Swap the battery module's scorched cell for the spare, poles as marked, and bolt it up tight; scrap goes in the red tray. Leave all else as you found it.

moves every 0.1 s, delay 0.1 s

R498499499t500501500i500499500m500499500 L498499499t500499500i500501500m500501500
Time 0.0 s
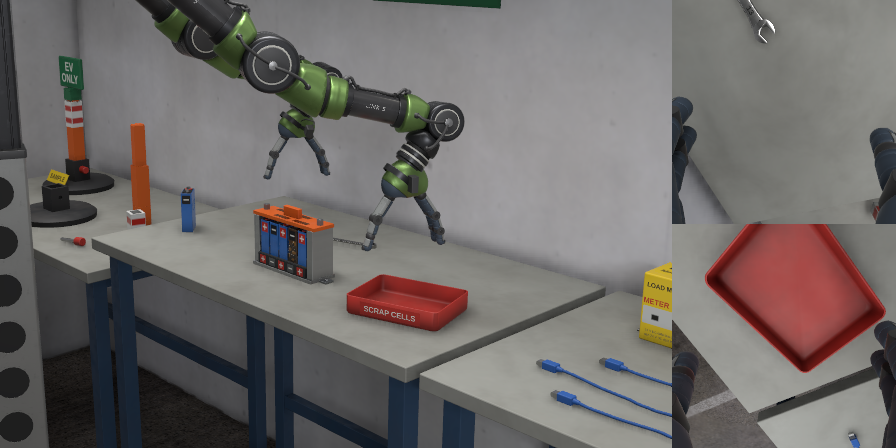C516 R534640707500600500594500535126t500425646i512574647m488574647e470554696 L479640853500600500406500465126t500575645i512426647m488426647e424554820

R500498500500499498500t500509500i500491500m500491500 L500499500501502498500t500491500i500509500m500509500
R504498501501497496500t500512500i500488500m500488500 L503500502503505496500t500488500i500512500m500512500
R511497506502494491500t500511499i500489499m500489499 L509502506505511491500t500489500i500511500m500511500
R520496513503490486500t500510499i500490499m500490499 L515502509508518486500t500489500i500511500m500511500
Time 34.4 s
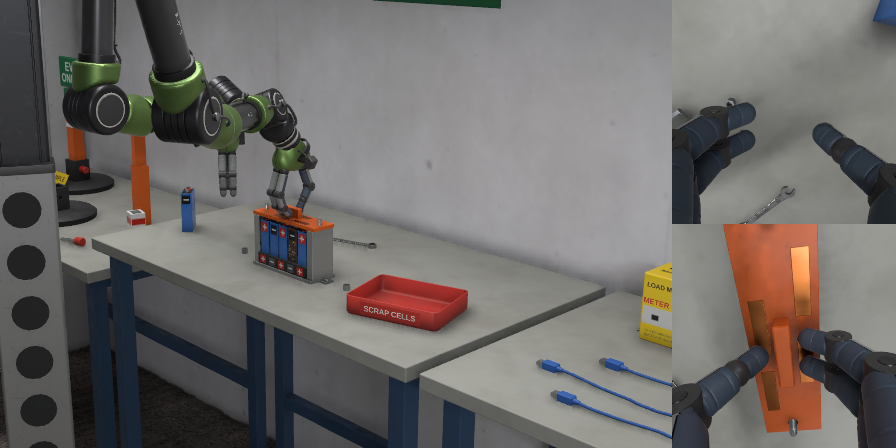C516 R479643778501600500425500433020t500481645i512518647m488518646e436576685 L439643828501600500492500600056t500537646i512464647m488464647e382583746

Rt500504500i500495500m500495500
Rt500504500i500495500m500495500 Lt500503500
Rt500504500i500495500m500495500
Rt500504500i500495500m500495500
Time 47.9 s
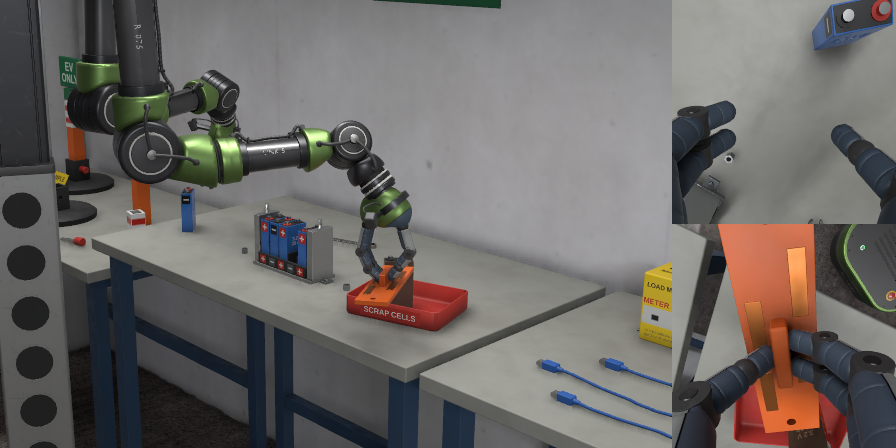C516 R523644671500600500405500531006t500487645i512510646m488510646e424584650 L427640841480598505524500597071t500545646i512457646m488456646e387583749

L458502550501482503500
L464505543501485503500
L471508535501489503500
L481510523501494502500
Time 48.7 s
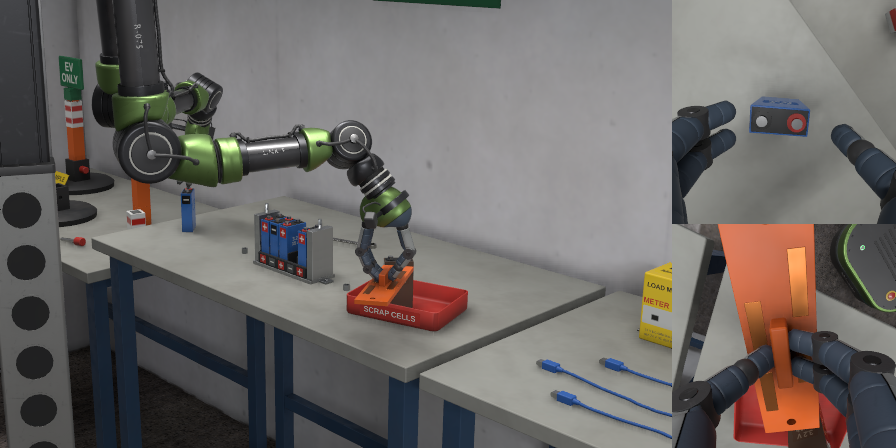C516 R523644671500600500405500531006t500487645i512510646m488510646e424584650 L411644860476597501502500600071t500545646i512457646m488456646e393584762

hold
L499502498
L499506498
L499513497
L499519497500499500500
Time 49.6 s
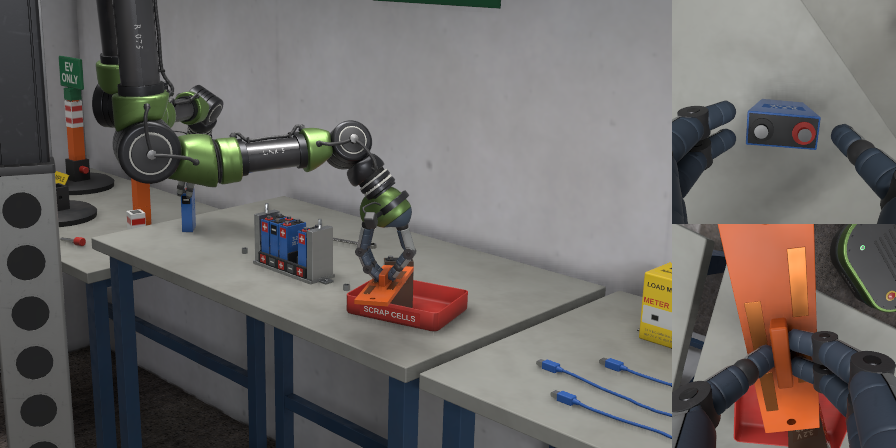C516 R523644671500600500405500531006t500487645i512510646m488510646e424584650 L411653859476597500501500600071t500545646i512457646m488456646e394584762

Ri500487494
L499502499
hold
hold
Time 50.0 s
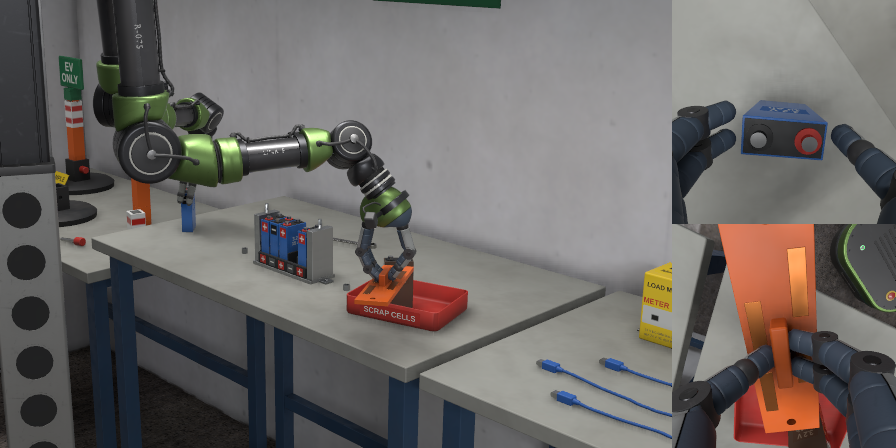C516 R523644671500600500405500531006t500487645i512510646m488510646e424584650 L411656859476597501501500600071t500545646i512457646m488456646e394584763

hold
Lt500496500i500505500m500505500
hold
Lt500495500i500505500m500505500
Lt500495500i500505500m500505500
Lt500495500i500505500m500505500
Lt500495500i500505500m500505500
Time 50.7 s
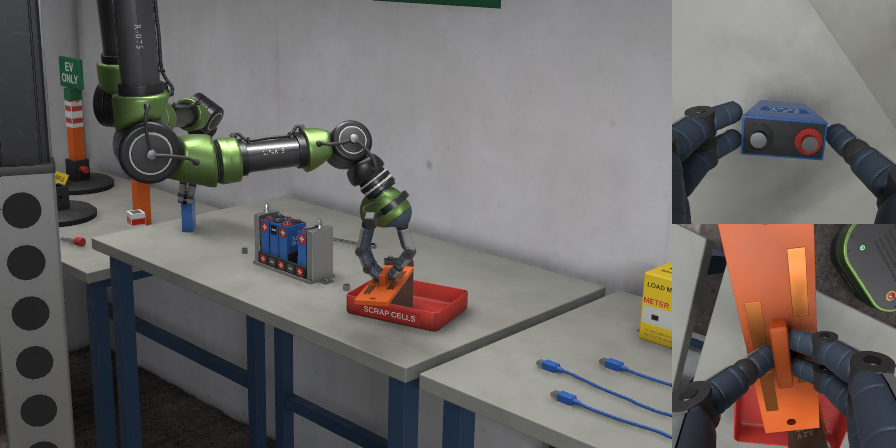C516 R523644671500600500405500531006t500487645i512510646m488510646e424584650 L411656859476597501501500600059t500539646i512463646m488462646e394584763

Lt500495500i500505500m500505500
Lt500495500i500500501m500505500
Lt500495499i500503500m500503500
Lt500487497i500510498m500509498
Lt500479494i500517496m500516497
Lt500478494i500518496m500517496
L500497499t500478494i500519496m500519496
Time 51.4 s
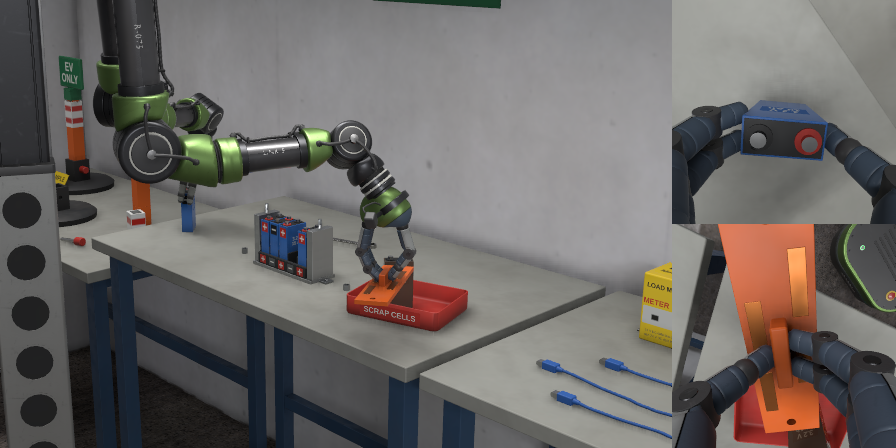C516 R523644671500600500405500531006t500487645i512510646m488510646e424584650 L411656859476597500501500600050t500533645i512466646m488466646e394584763

L500493499
L500484498500501500500
L502474497500503500500
L508466489500505500500
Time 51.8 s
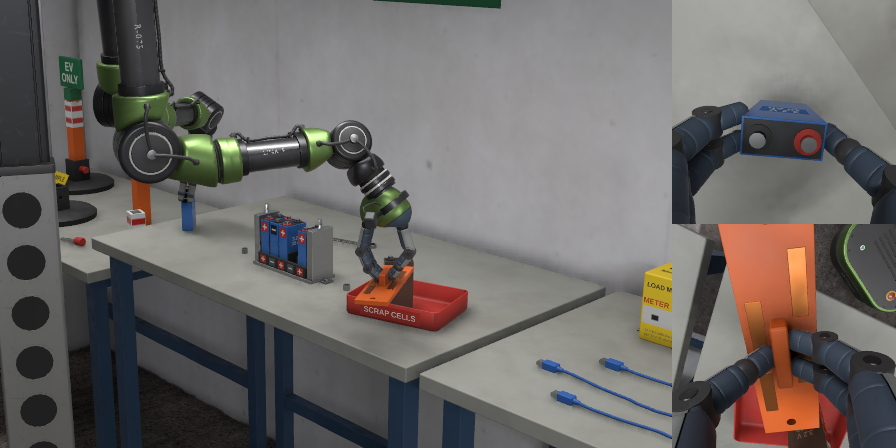C516 R523644671500600500405500531006t500487645i512510646m488510646e424584650 L411653859476597500502500600050t500533645i512466647m488466646e393584762

L517460478500508500500
L527460466500510500500
L534464457500512500500
L539470452500513500500
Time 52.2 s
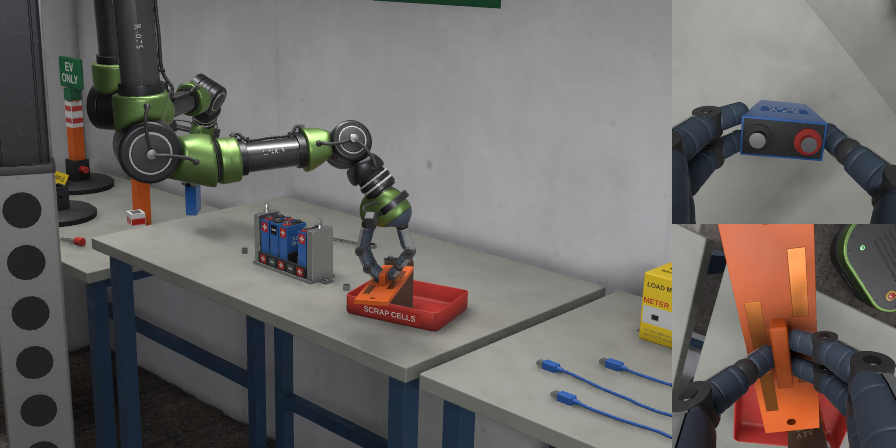C516 R523644671500600500405500531006t500487645i512510646m488510646e424584650 L418640852476597503512500599050t500533645i512466647m488466646e390584754

L541474449500513500500
L542477448500512500500
Rt500514494i500488495m500486493 L542478448499511500500
L542479448499511500500
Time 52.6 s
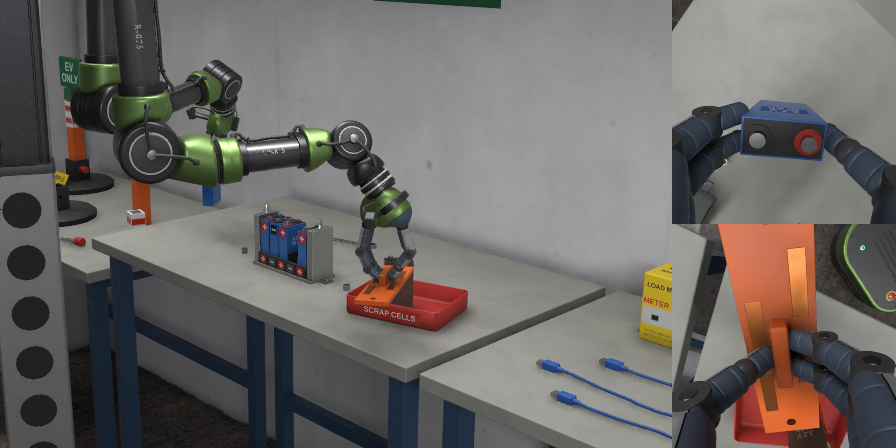C516 R523644671500600500405500531006t500487645i512510646m488510646e424584650 L432632834476597508527499596050t500533645i512466647m488466646e383583748

L542479449499511500500
L542479448499511499500
L543478449499511499500
L543478448499512499500
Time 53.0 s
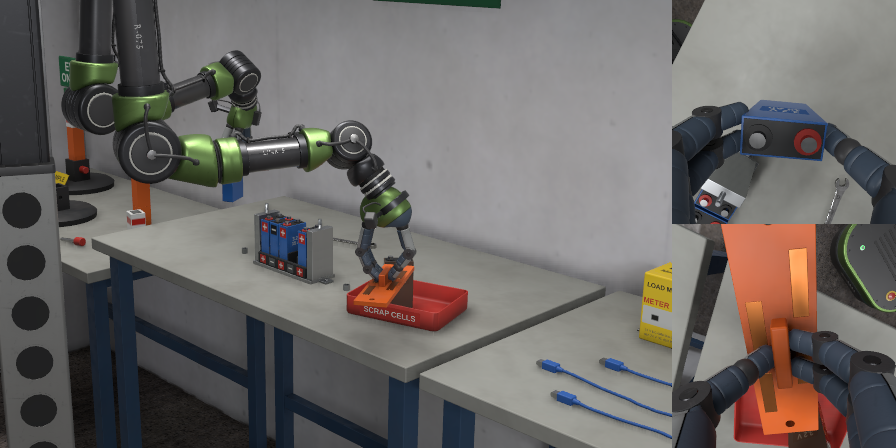C516 R523644671500600500405500531006t500487645i512510646m488510646e424584650 L447624816477597510539500592050t500533645i512466647m488466646e380583749

L543478448500512500500
L543478448500511500500
L543479448499511500500
L544480448499512499500
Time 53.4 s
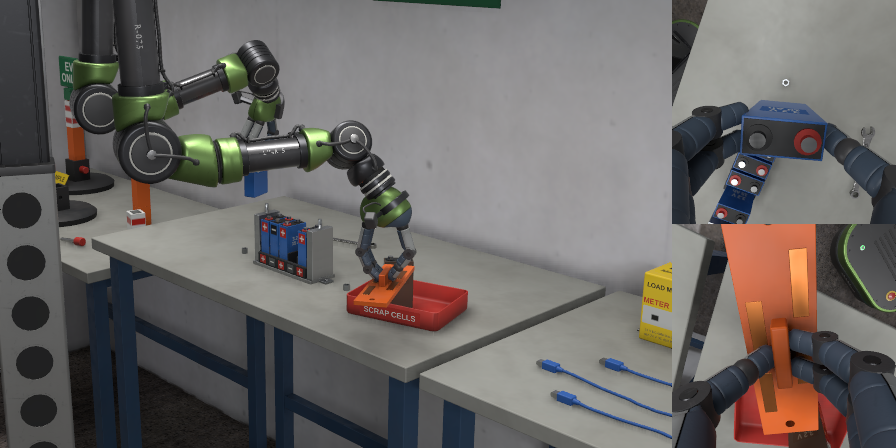C516 R523644671500600500405500531006t500487645i512510646m488510646e424584650 L462617799478597514552499585050t500533645i512466647m488466646e384584754

L543482447499513500500
L542489448499513500500
L540501451499514500500
L533514460499514499500
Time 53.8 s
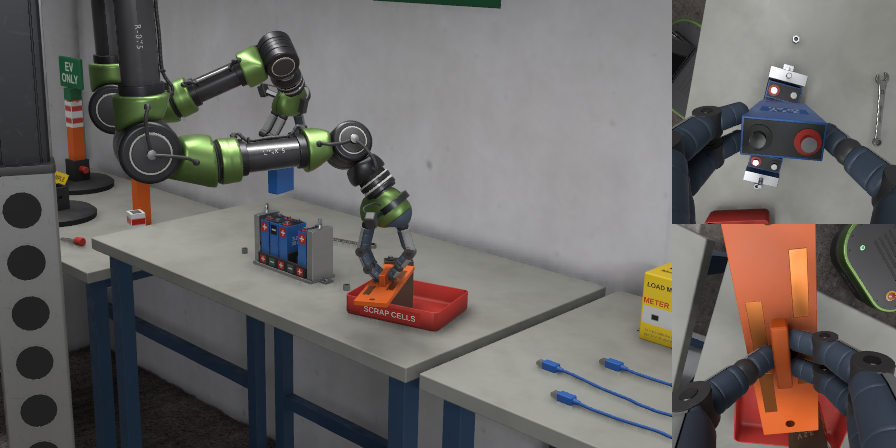C516 R523644671500600500405500531006t500487645i512510646m488510646e424584650 L476612781481597517564500576050t500533645i512466647m488466646e394584756

L522524473500512499500
L511526486500508499500
L504522494
L500514498499502500500
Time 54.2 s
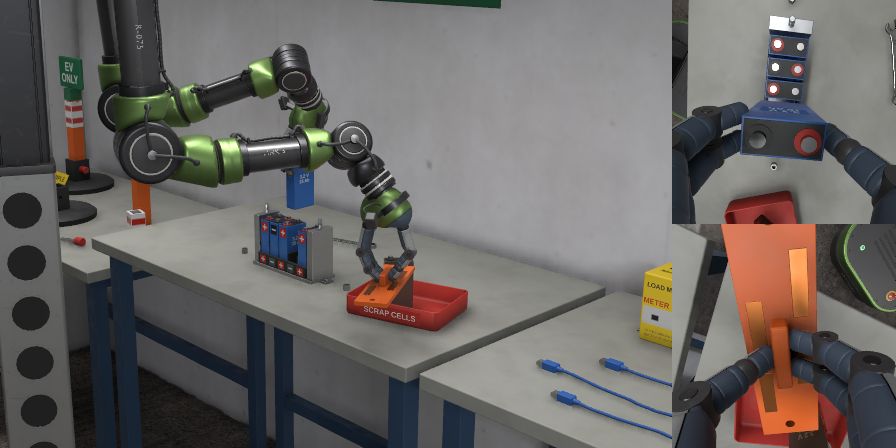C516 R523644670500600500405500531006t500487645i512510646m488510646e424584650 L484620772483597519574499567050t500533645i512466647m488466646e396584755

hold
hold
hold
hold
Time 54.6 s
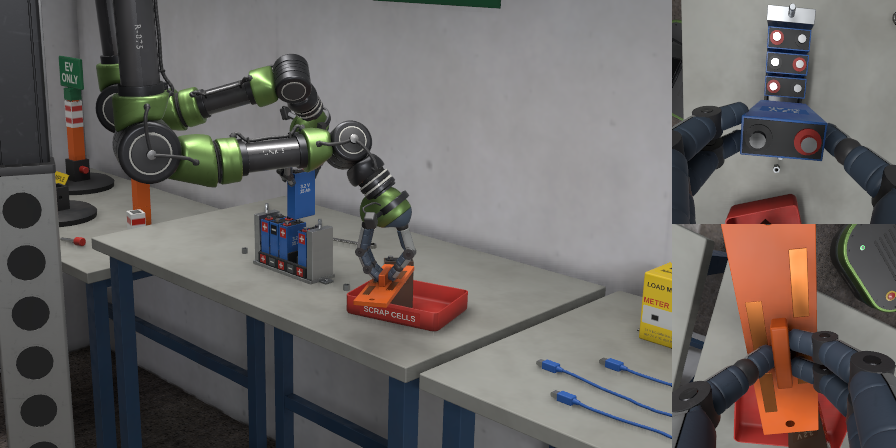C516 R523644671500600500405500531006t500487645i512510646m488510646e424584650 L484623771483597519575500566050t500533645i512466647m488466646e395584755

hold
hold
L499499501
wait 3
L499502500500500499500
L498506500499499499500
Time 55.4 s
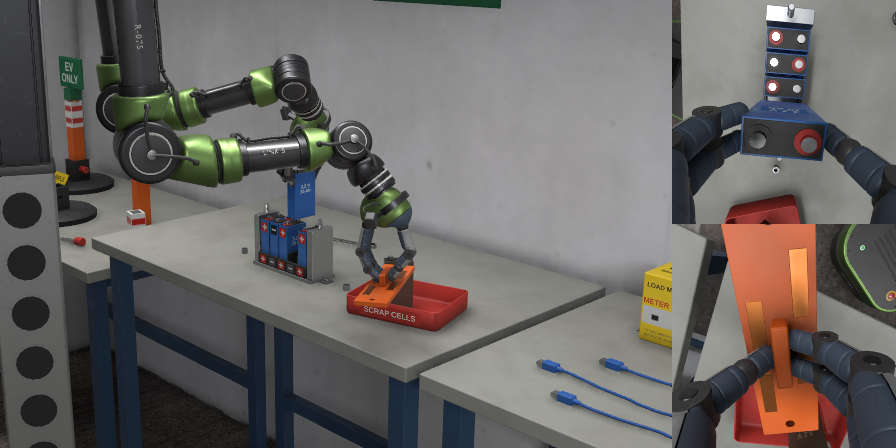C516 R523644671500600500405500531006t500487645i512510646m488510646e424584650 L484623772483597519575500567050t500533645i512466647m488466646e395584755

L498513500
L498519500
L499526500
L499531500
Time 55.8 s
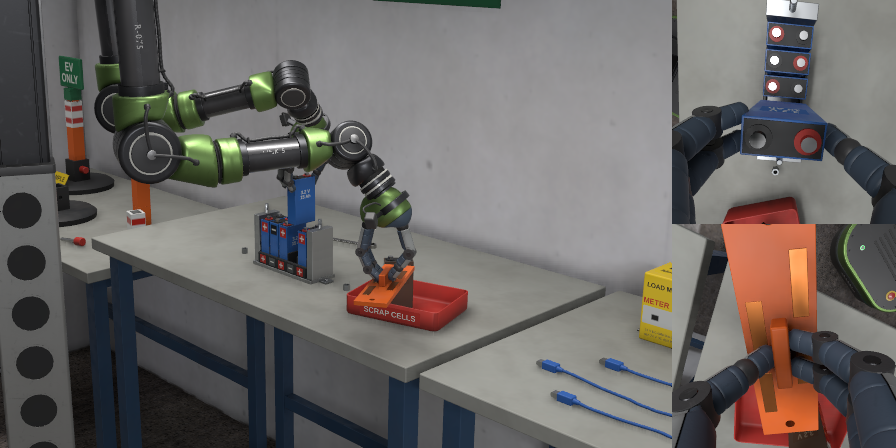C516 R523644671500600500405500531006t500487645i512510646m488510646e424584650 L484629772484597518574500567050t500533645i512466647m488466646e394584756

L499534500
L499535500
L499535500
Rm500487494 L499533500
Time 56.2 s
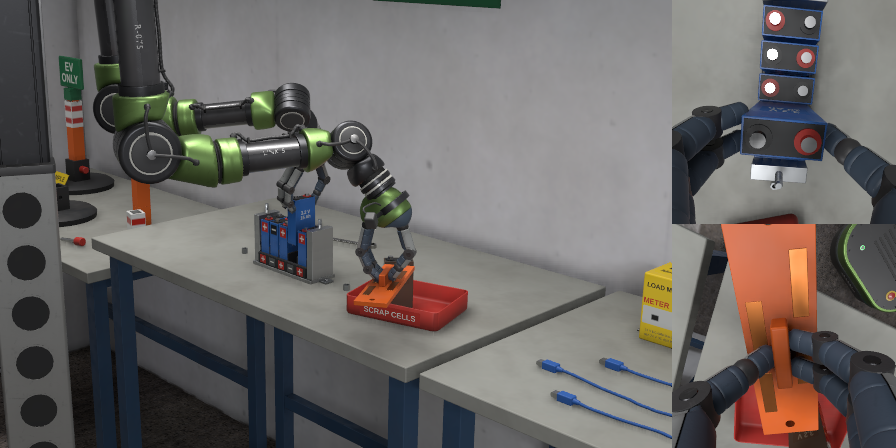C516 R523644671500600500405500531006t500487645i512510646m488510646e424584650 L484641772483597518574500567050t500533645i512466647m488466646e394584756

L499528499
L499522500
L499516500
L499511500
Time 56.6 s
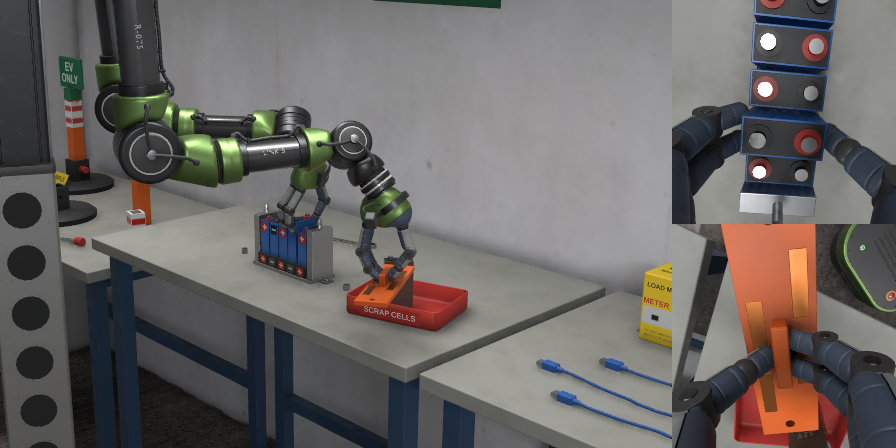C516 R523644671500600500405500531006t500487645i512510646m488510646e424584650 L484651772484597518574500567050t500533645i512466647m488466646e395584755

L499506499
hold
hold
hold
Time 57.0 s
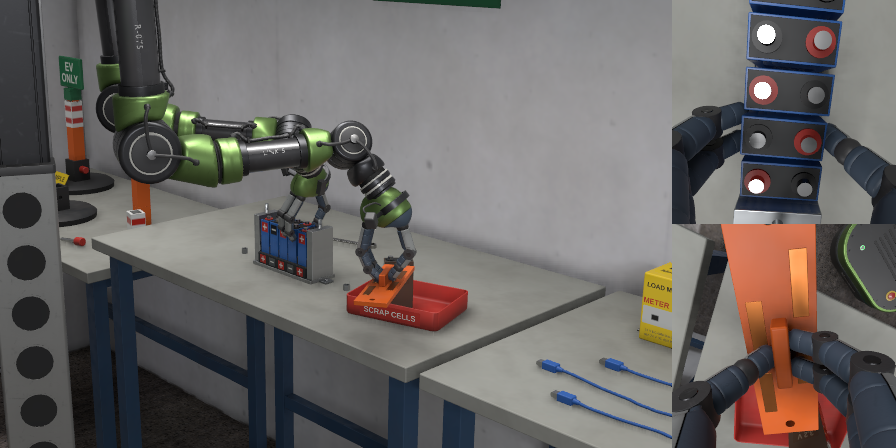C516 R523644671500600500405500531006t500487645i512510646m488510646e424584650 L484654772484597518574500567050t500533645i512466647m488466646e395584755

L499499500t500484496i500515497m500514497
Lt500494499i500505499m500505499
Lt500501500i500499500m500499500
L499499500t500502500i500498500m500498500
Lt500503500i500497500m500497500
Lt500503500i500496500m500496500
Lt500508500i500493500m500493500
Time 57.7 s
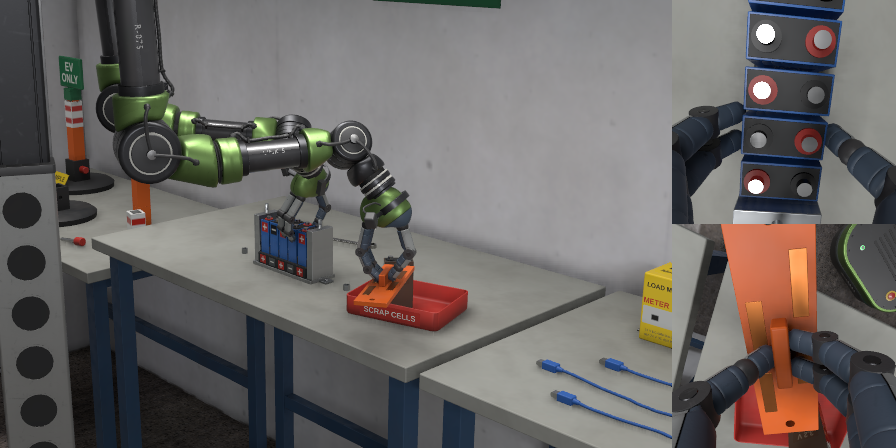C516 R523644670500600500405500531006t500487645i512510646m488510646e424584650 L484654772484597518574500567057t500537645i512463647m488463647e395584755

hold
hold
hold
R499498500 L499499500
R498495502 L499495500
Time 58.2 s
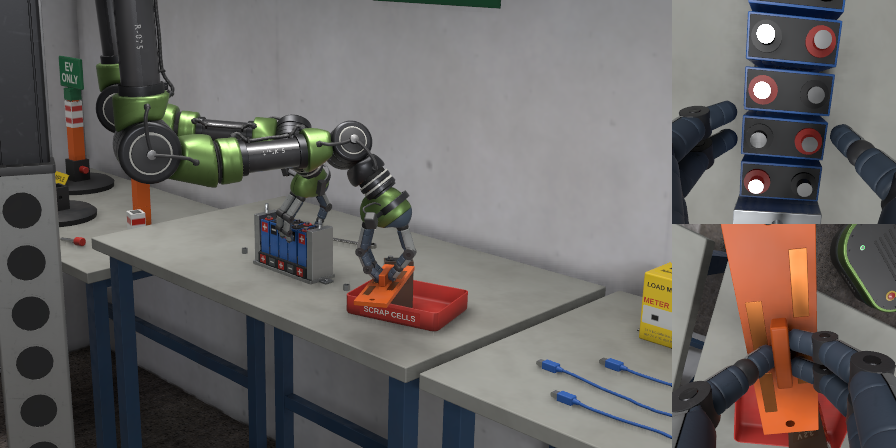C516 R523644671500600500405500531006t500487645i512510646m488510646e424584650 L484654772484597518574500567070t500544645i512457647m488457647e395584755

R497491505500499500500 L499490500
R493487513500497500500 L498482500
R489485523500495500500 L497474501
R483484537501489500500 L494467505499499499500
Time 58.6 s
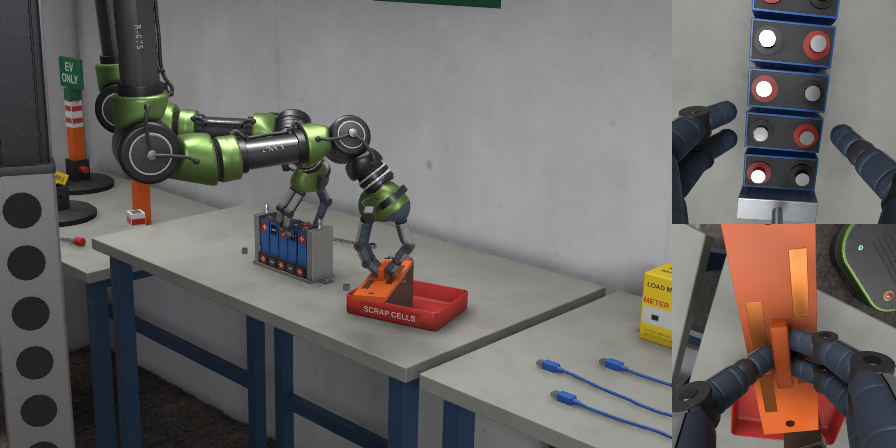C516 R521640674500600500404500528006t500487645i512510646m488510646e423584650 L484648772484597518574500567070t500544645i512457647m488457647e394584756

R479485547501485500500 L488465512498497498500
R475486556500482500500 L477471525497495497500
R473488560500482500500 L465480537496494496500
R472489563500483500500 L457491545496493495500
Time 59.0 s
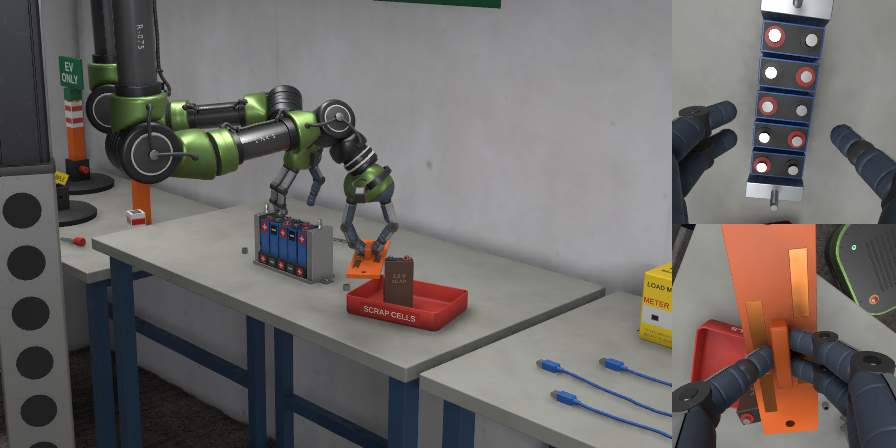C516 R514636692500600500400500510006t500487645i512510646m488510646e422584650 L478638779486598513571500571070t500544645i512457647m488457646e387584756

R472490563501484500500 L454499549496493495500
R472490564501484500500 L453507549496493495500
R473491563501484501500 L454513548496493495500
R473491563500484501500 L457523545497493495500
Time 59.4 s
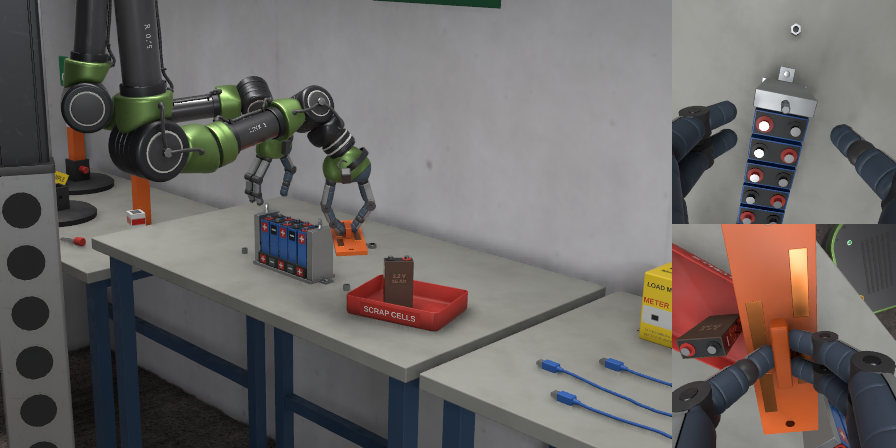C516 R505633715501600500401501490006t500487645i512510646m488510646e426584652 L462640796492599506565501576070t500544645i512457647m488457647e374582750

R473490563500484501500 L462533540497493495500
R473490563501484500500 L470543532497493495500
R472490563501484500500 L478548523497493495500
R472491562501484500500 L486546513498494496500
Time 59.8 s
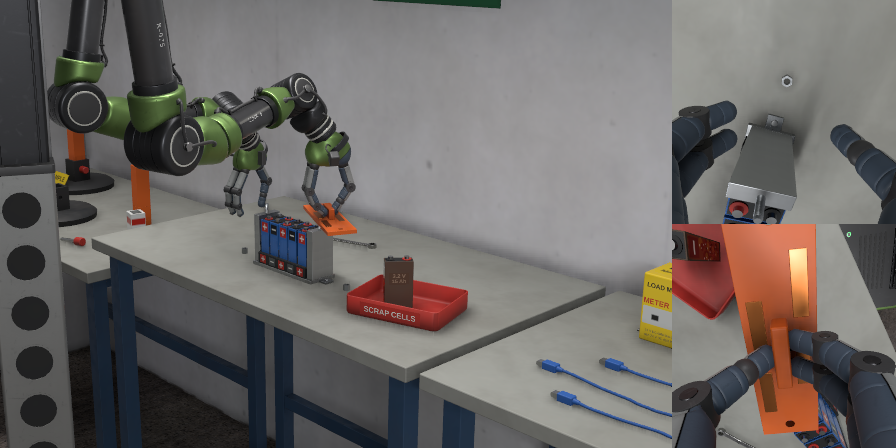C516 R496630737500600500404500471006t500487645i512510646m488510646e431583661 L452653808497600501558501582070t500544645i512457647m488457647e374582744

R472490562501484500500 L492540506499496497500
R472491562501483500500 L496529501500498498500
R472493562501483500500 L498518500
R473498560500482500500 L499509499
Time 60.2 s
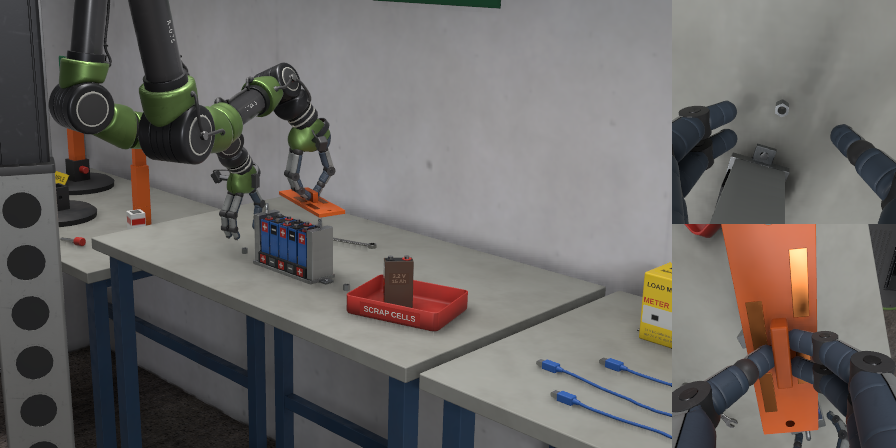C516 R487627759500600500412500452006t500487645i512510646m488510646e434580673 L450665810500600500555500584070t500544645i512457647m488457647e376582744

R476504555500481500500
R481513543501484501500
R486520529501488501500
R492520514501493500500
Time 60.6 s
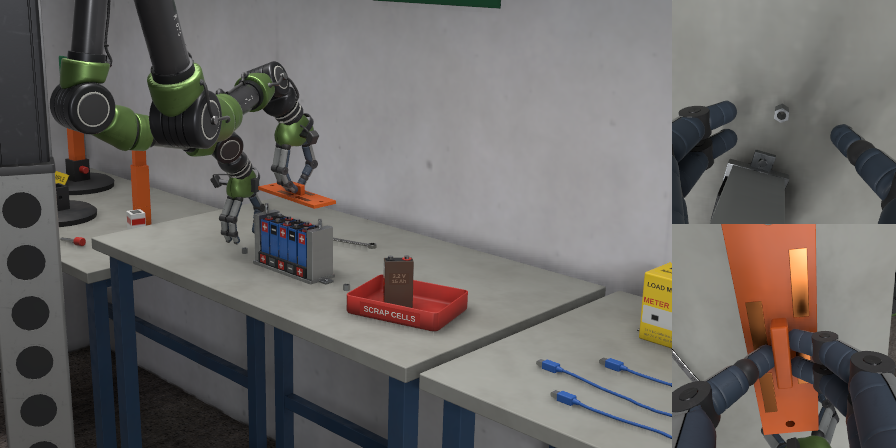C516 R480631776500600500423500436006t500487645i512510646m488510646e436577684 L450666810500600500555500584070t500544645i512457647m488457646e376582744

R497516505501496500500
hold
hold
hold
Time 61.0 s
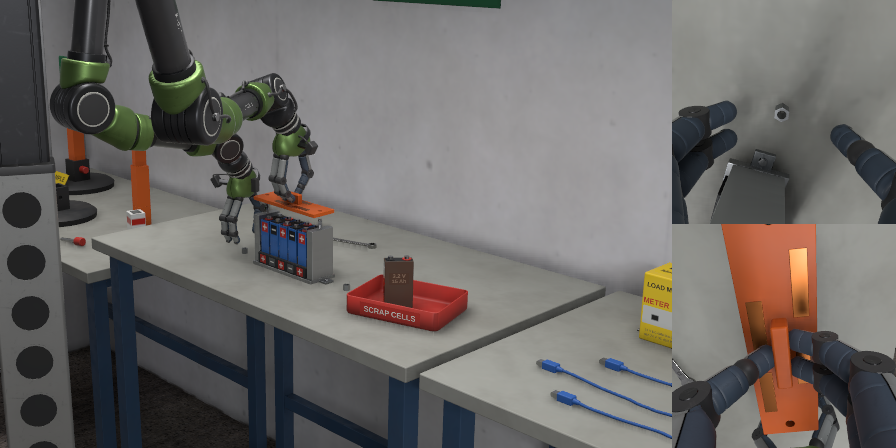C516 R479635778500600500426500433006t500487645i512510646m488510646e436576685 L450666810500600500555500584070t500544645i512457647m488457646e376582744

hold
hold
R499499498
R500499497 L500499498
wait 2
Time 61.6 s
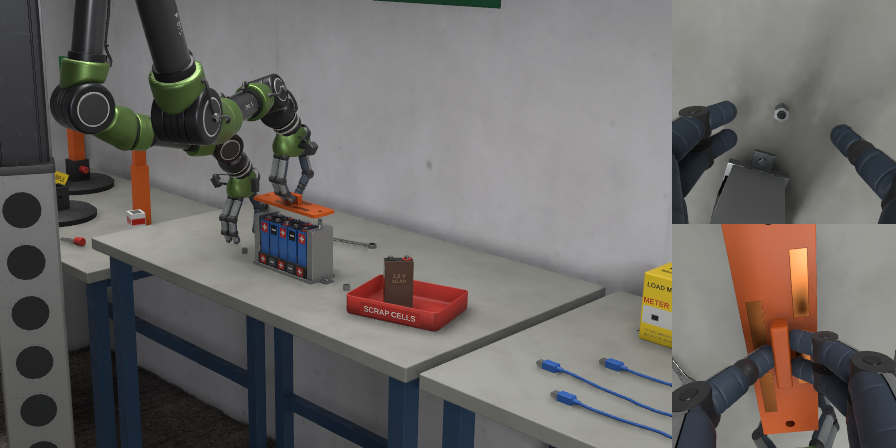C516 R479635778500600500425500433006t500487645i512510646m488510646e436576685 L450666810500600500555500584070t500544645i512457647m488457646e376582744

Rt500515494m500488495
hold
hold
R499500499 Lt500491500i500508500m500508500
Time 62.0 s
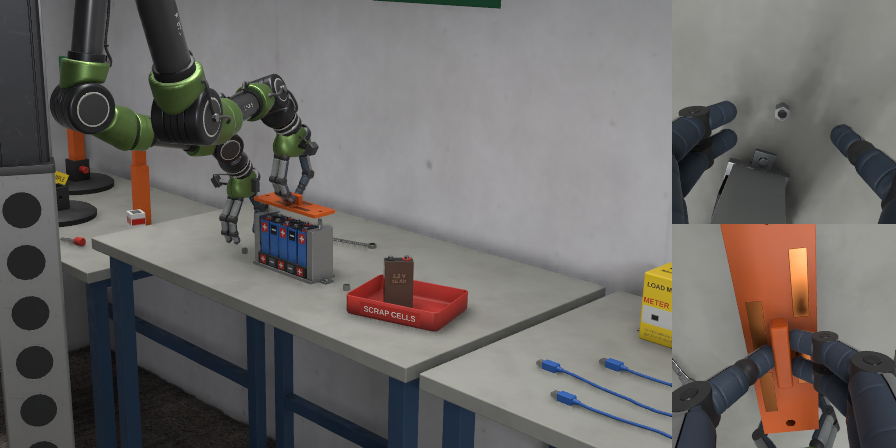C516 R479635778500600500425500433006t500487645i512510646m488510646e436576685 L450666810500600500555500584070t500544645i512457647m488457646e376582744

R498502498500499500500 Lt500488500i500512500m500512500
R498504497 Lt500488500i500512500m500512500
R498505497 Lt500488500i500512500m500512500
R499505498 Lt500498500i500501500m500501500
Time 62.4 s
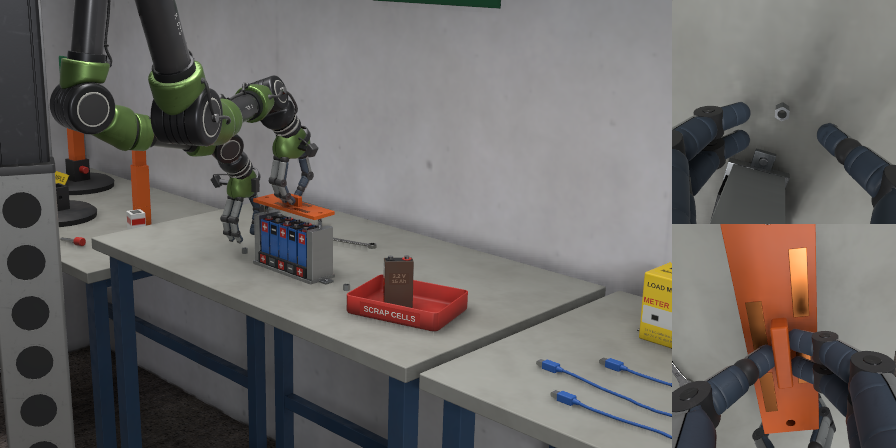C516 R479637777500600500426500433006t500487645i512510646m488510646e436577684 L450666810500600500555500584044t500531645i512470647m488470647e376582744

R499505499 Lt500492498i500507499m500506499
R499505499 L500499499t500495500i500505500m500505500
R499505499 Lt500496500i500505500m500505500
R499506499 Li500501500m500501500
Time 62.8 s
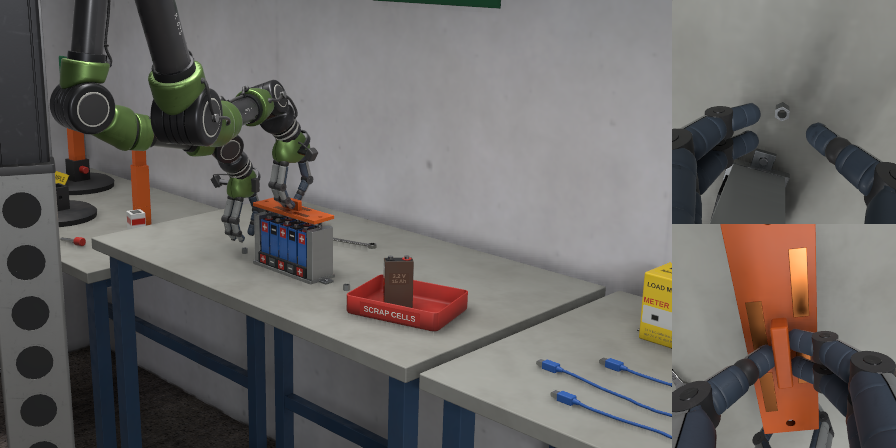C516 R479639777500600500426500433006t500487645i512510646m488510646e436577684 L450666810500600500555500584032t500524645i512476646m488475646e376582744

R499506499 Lt500491497i500508498m500507498
R500506499 Lt500499500i500501500m500501500
R500505499 Lt500494499i500505499m500505499
R500506498 Lt500504502i500498501m500498501
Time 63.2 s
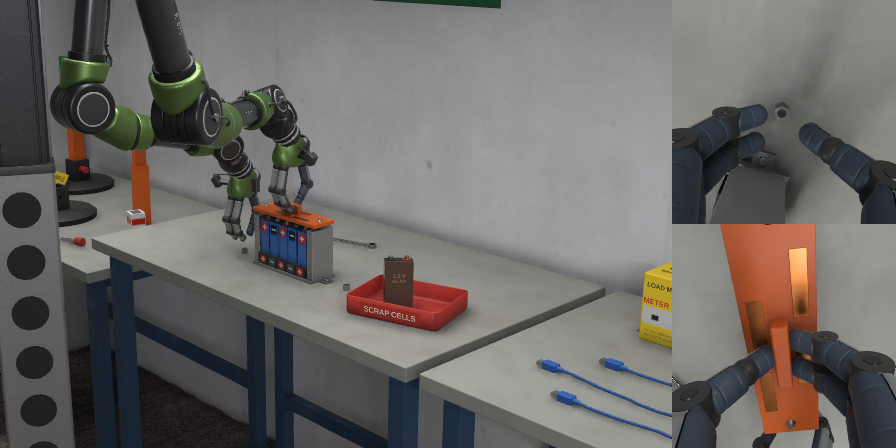C516 R479642777500600500426500433006t500487645i512510646m488510646e436576685 L450666810500600500555500584025t500520644i512479646m488478646e376582744

R499505498 Li500498501
Lm500498501
R499500499
hold
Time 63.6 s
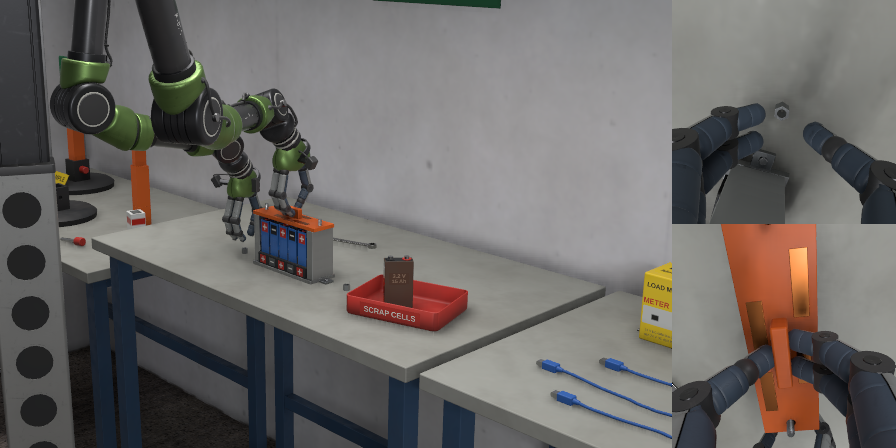C516 R479643777500600500426500433008t500486645i512511647m488511647e436576685 L450666810500600500555500584029t500524646i512478647m488477647e376582744

hold
Rt500508497i500493497m500493497
Rt500501500i500499500m500499500
Rt500499500i500501500m500501500
Rt500498500i500503500m500503500
Rt500497500i500504500m500504500
Rt500493500i500508500m500508500
Rt500491500i500510500m500509500
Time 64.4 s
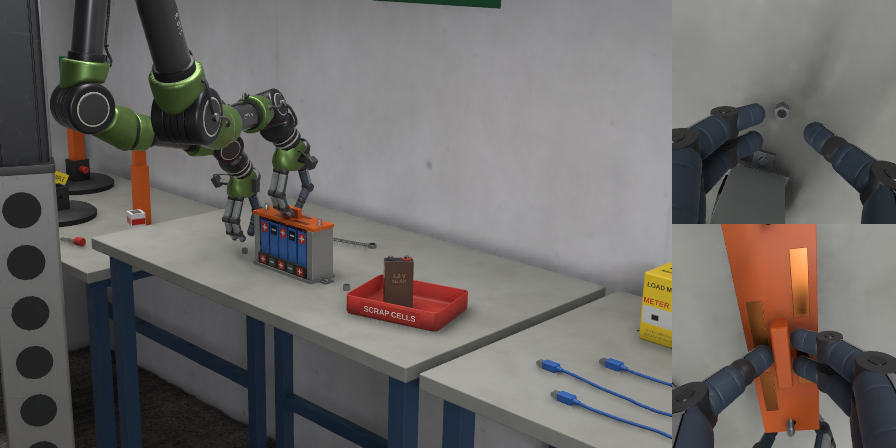C516 R479643777500600500426500433016t500482646i512515647m488515647e436576685 L450666810500600500555500584029t500524646i512478647m488477647e376582744

Rt500494500
hold
Rm500502500
R499498499
R499494499
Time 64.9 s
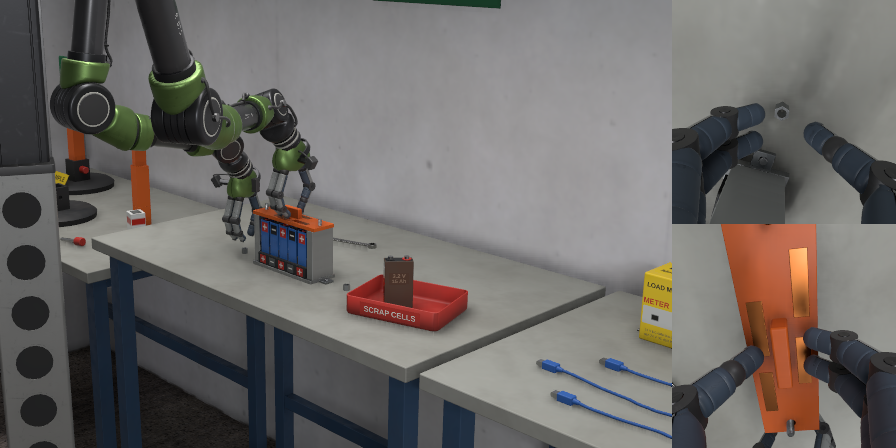C516 R479643777500600500426500433030t500476646i512523647m488522647e436576685 L450666810500600500555500584029t500524646i512478647m488477647e376582744

R500486499
R500477498
R505472492500502500500
R515472481500504500500
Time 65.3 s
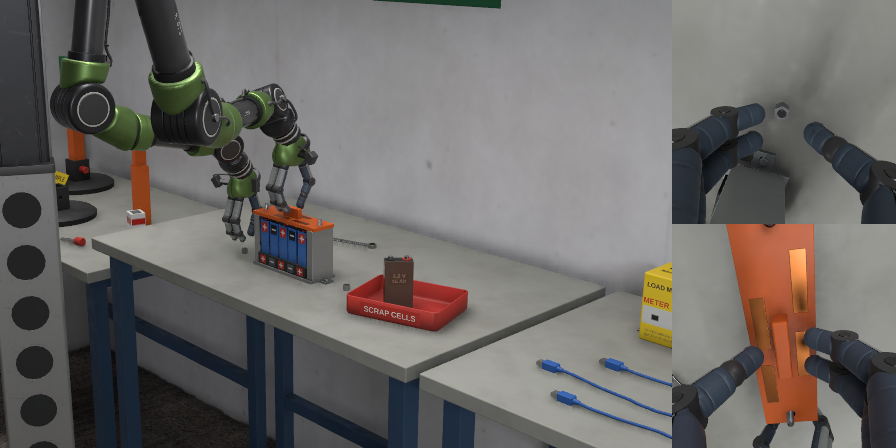C516 R479638777500600500426500433030t500476646i512523647m488523647e436577684 L450666810500600500555500584029t500524646i512478647m488477647e376582744

R527480469500507500500
R537494459500508500500
R542507454500508500500
R544519451500508500500
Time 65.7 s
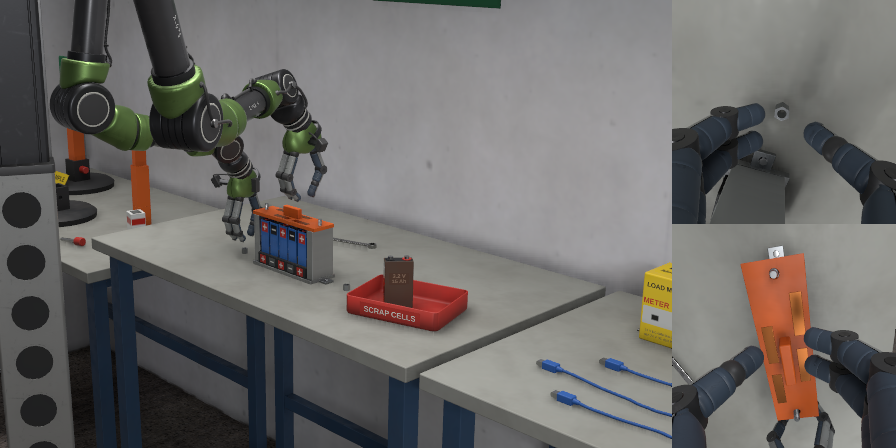C516 R489632767500600501421500439030t500476646i512523647m488523647e437579677 L450666810500600500555500584029t500524646i512478647m488477647e376582744

R541527454500508500500
R537537458500508499500
R531546466500508499500
R523552474500508499500
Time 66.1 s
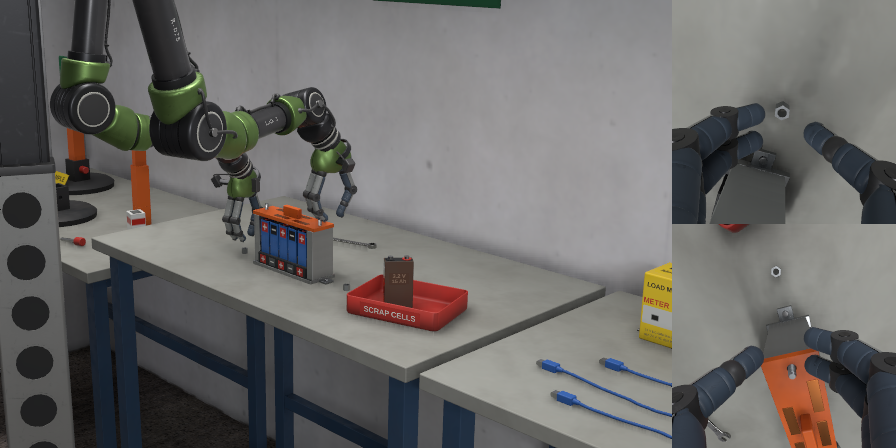C516 R503643751500600501415500447030t500476646i512523647m488523647e438580671 L450666810500600500555500584029t500524646i512478647m488477647e376582744

R515552483500507499500
R507546490500505499500
R503537495500504500500
R500525498
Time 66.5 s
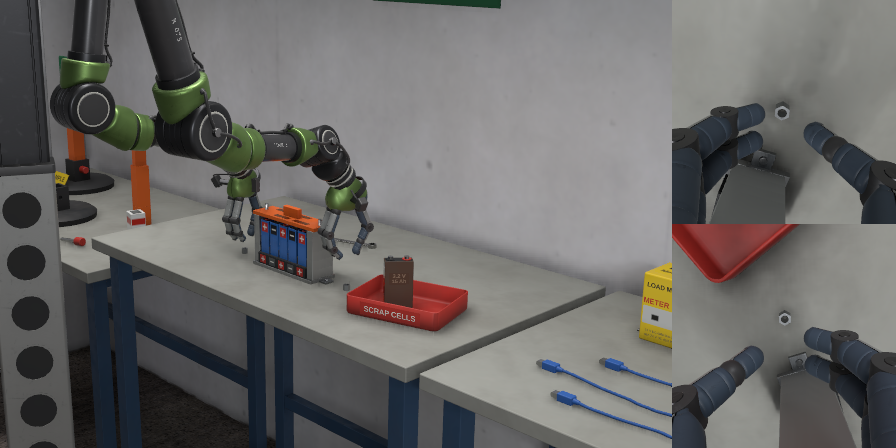C516 R508660746500600500411500453030t500476646i512523647m488523647e441579673 L450666810500600500555500584029t500524646i512478647m488477647e376582744

R500515499
L499499499
hold
hold
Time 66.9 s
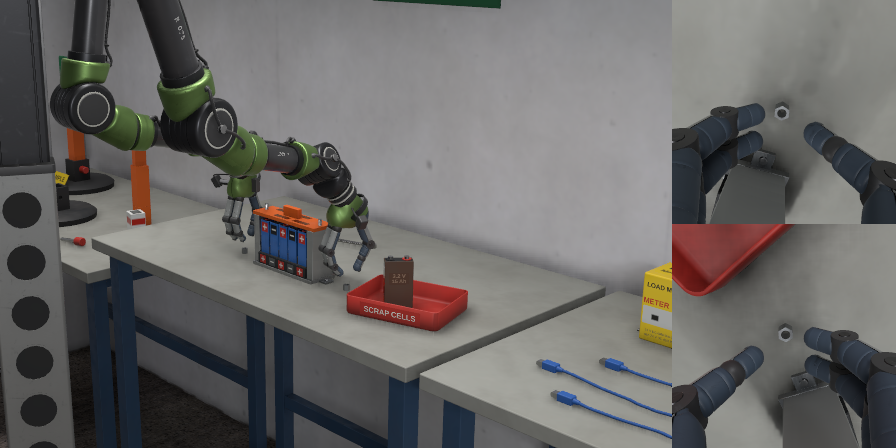C516 R508666745500600501411500455030t500476646i512523647m488523647e442579674 L450666810500600500555500584029t500524646i512478647m488477647e376582744

R499503499 L499503499
R499508499 L500508499
R499515499 L500515499
R500519500500500499500 L500519499
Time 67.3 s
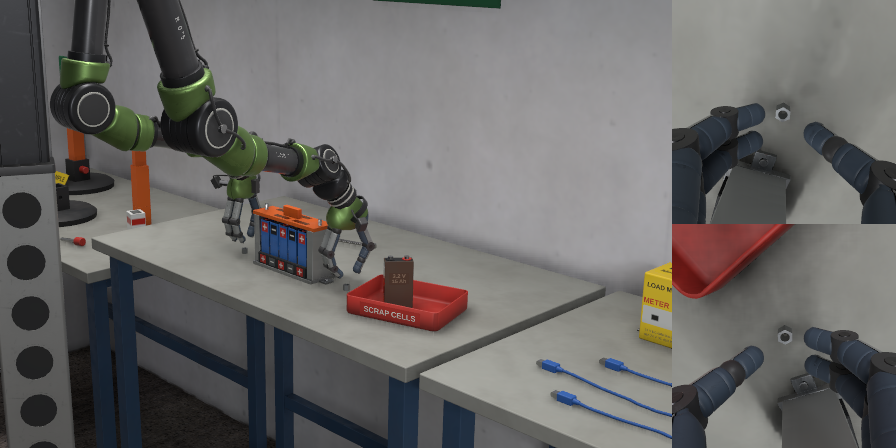C516 R508668745500600501411500455030t500476646i512523647m488523647e443578675 L450668810500600500555500584029t500524646i512478647m488477647e377582745

R500518499 L500518499
R499515499 L500514499
R499508499 L499508499
hold
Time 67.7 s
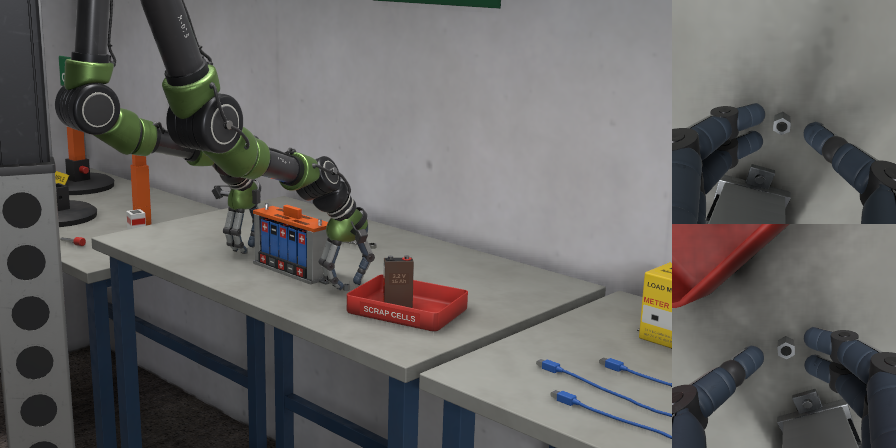C516 R508674745500600500411500455030t500476646i512523647m488523647e445577678 L450674810500600500555500584029t500524646i512478647m488477647e379583746

hold
hold
Rt500505500i500495500m500495500 Lt500496500i500504500m500504500
Lt500495500i500505500m500505500
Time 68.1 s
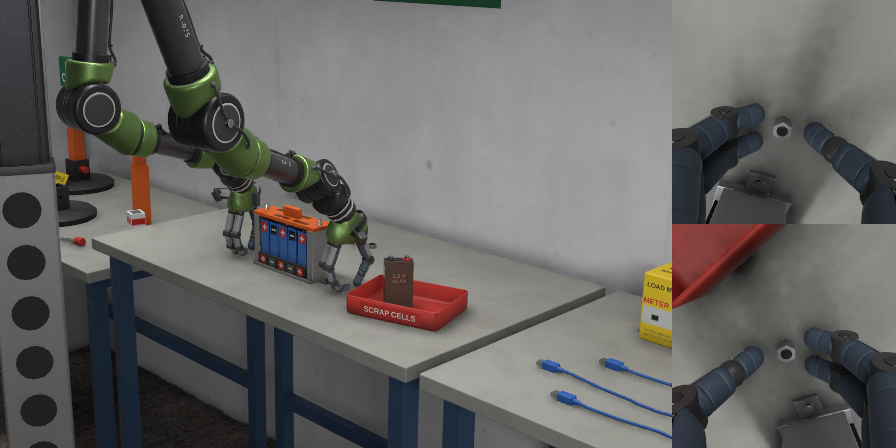C516 R508674745500600500411501455030t500476646i512523647m488523647e445577678 L450674810500600500555500584029t500524646i512478647m488477647e379583746

Rt500505500i500495500m500495500 Lt500495500i500505500m500505500
Rt500506500i500495500m500495500 Lt500495500i500505500m500505500
Rt500505500i500495500m500495500 Lt500495500i500505500m500505500
Rt500506500i500495500m500495500 Lt500495500i500505500m500505500
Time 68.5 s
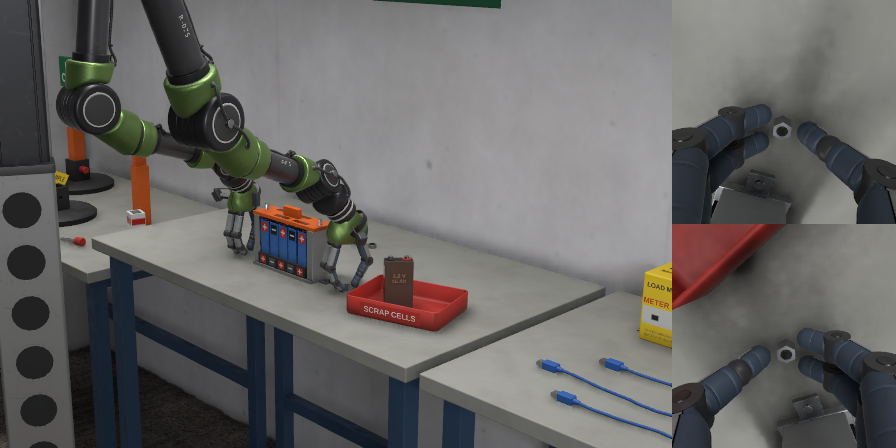C516 R508674745500600500411501455016t500483646i512517647m488516647e445577678 L450674810500600500555500584017t500517646i512484647m488483647e379583746

Rt500506500i500494500m500494500 Lt500495500i500505500m500505500
Rt500506500i500494500m500494500 Lt500495500i500505500m500505500
Rt500506500i500494500m500494500 Lt500495500i500506500m500505500
Rt500501500i500499500m500494500 Lt500495500i500506500m500505500
